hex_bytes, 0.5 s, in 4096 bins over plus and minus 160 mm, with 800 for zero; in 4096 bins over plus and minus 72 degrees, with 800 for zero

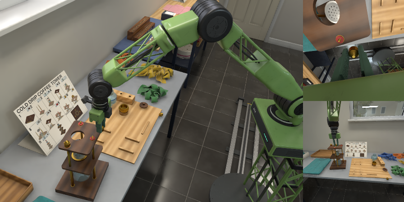R -131 842 820, 1 100 0, 27 0 96, 24. Base. Camera 1189, 7 63 78, 99 -10 0

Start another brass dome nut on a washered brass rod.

92A68F7497F980664BFCB800800800
